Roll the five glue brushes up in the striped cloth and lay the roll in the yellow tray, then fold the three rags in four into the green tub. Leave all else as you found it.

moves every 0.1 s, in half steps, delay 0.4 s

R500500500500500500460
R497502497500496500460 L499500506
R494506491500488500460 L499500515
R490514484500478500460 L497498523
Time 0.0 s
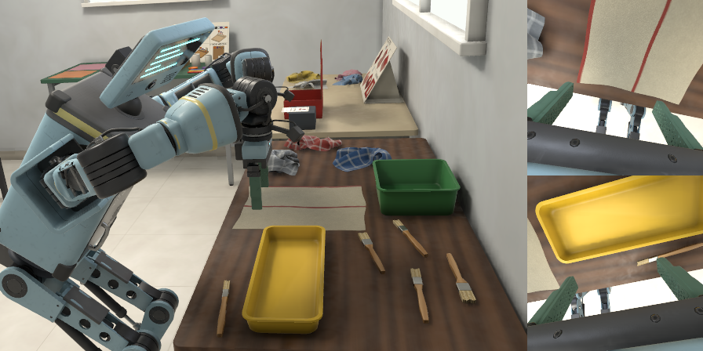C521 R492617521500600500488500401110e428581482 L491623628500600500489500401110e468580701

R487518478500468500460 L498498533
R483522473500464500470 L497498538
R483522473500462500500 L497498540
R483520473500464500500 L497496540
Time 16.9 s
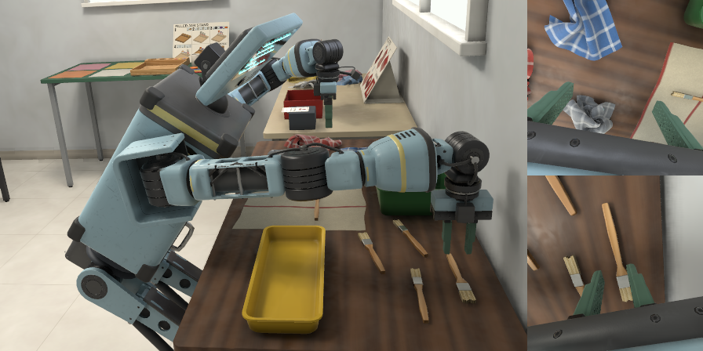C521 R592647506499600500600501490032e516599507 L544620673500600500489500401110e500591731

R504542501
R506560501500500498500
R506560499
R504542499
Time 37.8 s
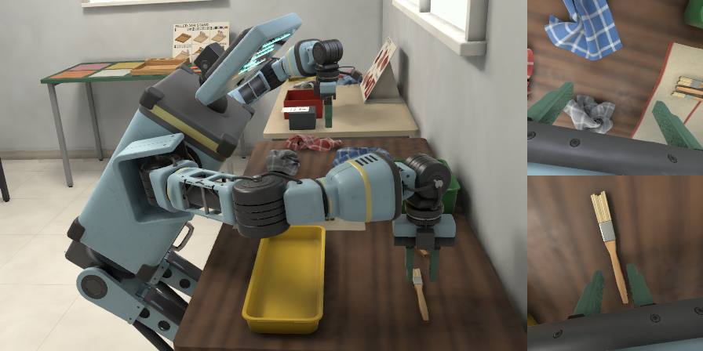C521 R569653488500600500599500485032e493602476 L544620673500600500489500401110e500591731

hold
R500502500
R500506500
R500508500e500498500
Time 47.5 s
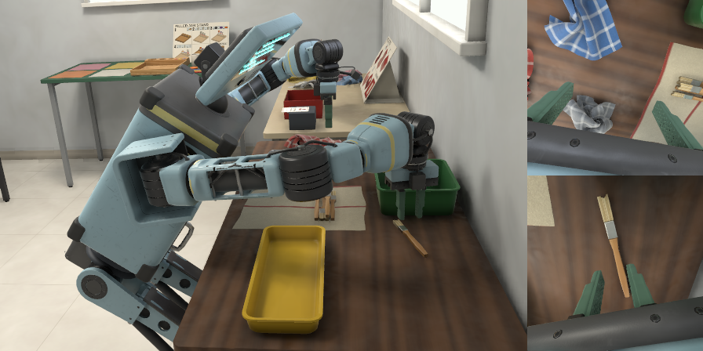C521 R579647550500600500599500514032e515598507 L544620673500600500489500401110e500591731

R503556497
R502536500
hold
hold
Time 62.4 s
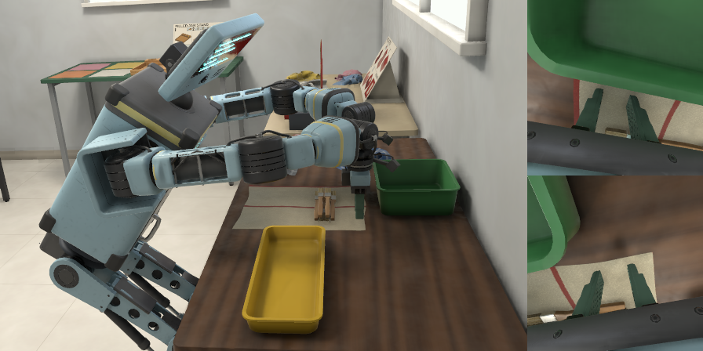C521 R554658580500600501489501401034e494599531 L560659625500600500488500401034e512601687

L500500500
hold
R500502500 L500502500
R500506500 L500506500
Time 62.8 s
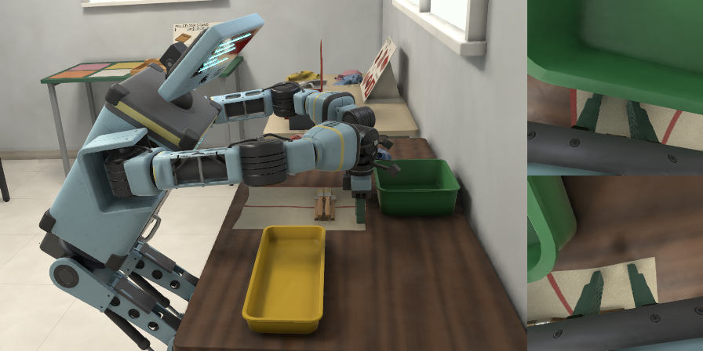C521 R554661580500600501489501401034e494600531 L560661625500600500488500401034e512603687

R500508500 L500508500
R500508500500502500500 L500508500
R500506500
R500508500
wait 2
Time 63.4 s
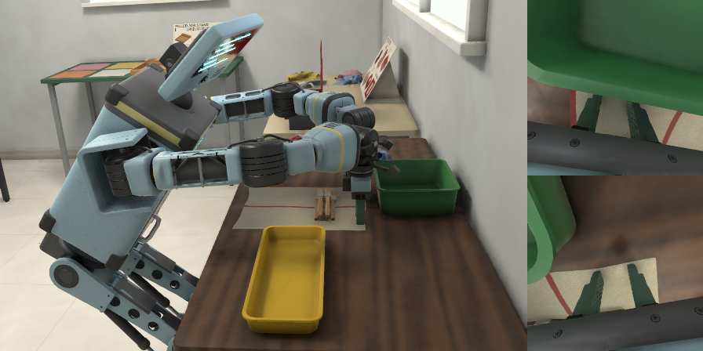C521 R554662580500600501489501401034e494601531 L560661625500600500488500401034e512603687

hold
R500508502500500502493 L500508498502500500493
R501508506 L501508496
R500508508502500500493 L500508492500500502493
R500508510 L500508492500500502493
R501508512500500502493 L500508490
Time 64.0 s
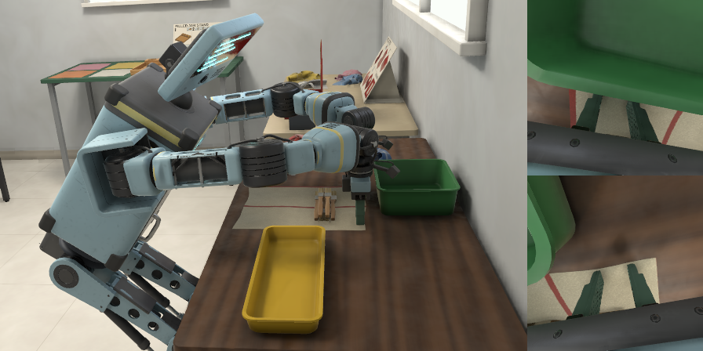C521 R554662580501600500488500401034e494601531 L560661625500600500488500401034e512603687

R501508512 L500508492502500500493
R500508510502498501494 L498508492
R501508506502500500500 L499508496500500500496
R500508502500500500497
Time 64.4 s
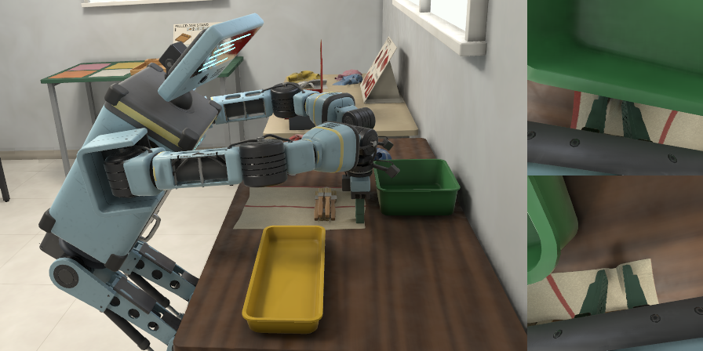C521 R554662581501600500488500401022e495601532 L559661624500600500488500401019e513603685

L502508500500500502497
R500508502502500501497
hold
hold
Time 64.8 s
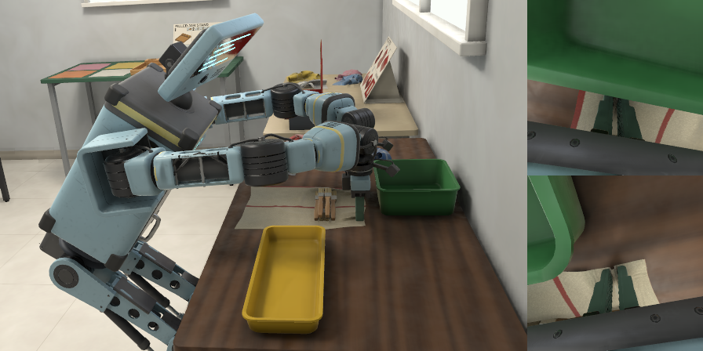C521 R554662582501600500488500401010e495601533 L559661622501600500489500401008e513603684

hold
R498500500500500498500 L499502502501500496500
R496492501499500494500 L497494503500500492500
R494482499497498488500 L495484503499500488500
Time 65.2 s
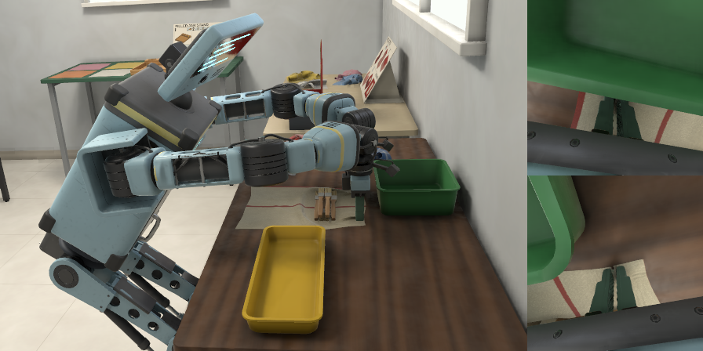C521 R554662582500600501488501401006e495601533 L559661622500600500489500401007e513603684

R490472500498498484500 L490474502498500484500
R487470499498500482500 L486472501498500482500
R485472499498500482500 L484472504498500482500
R482474502497500480500 L482476504497500480500
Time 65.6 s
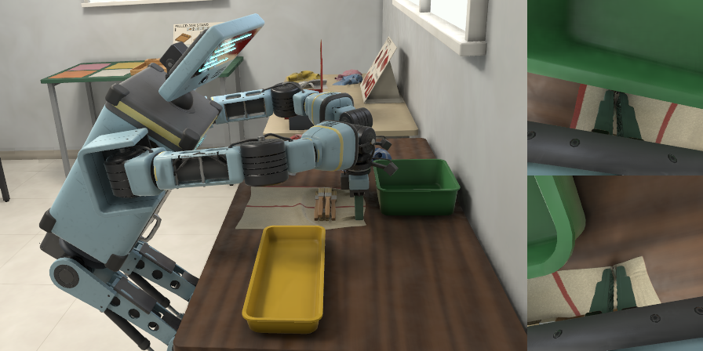C521 R554661583503600500488500401006e495600532 L559661623504600500489501401007e512603686

R480476503497500480500 L482478502497500478500
R478480501497500478500e482472476 L478480503497500480500e493476530
R476484502497500478500 L478482501497502480500
R476484504497500478500 L476484504497500478500
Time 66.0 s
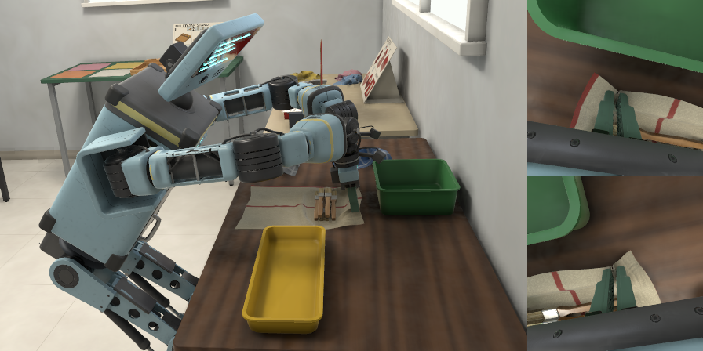C521 R551655583517598498489500401006e492596526 L556655623518598499489501401007e511598692

R474488502497500478500 L474488504496500476500
R472492503497500478500 L474492502497500478500
R472496503497500478500 L472494503499500478500
R474498504499500478500 L472496503499500478500
